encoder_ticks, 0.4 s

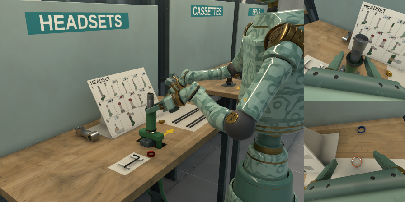R joints 12 46 -23 101 33 -68 -111, 512 -397 858, 65 -18 -74, -28 -96 -1, 110. L joints 36 32 -61 115 10 -72 -99, 526 85 967, 87 -22 -44, -25 -97 -1, 62. Torso joints 381. Base. Camera 355 1162 1349, 15 -94 -30, -99 -15 -1
2188,2568,1786,3199,2420,1278,781,110,2460,2413,1348,3355,2157,1229,917,62,381,0,0,2048

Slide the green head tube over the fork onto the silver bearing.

2187,2569,1786,3200,2420,1278,781,110,2565,2381,1392,3347,2524,1024,854,62,381,0,0,2048
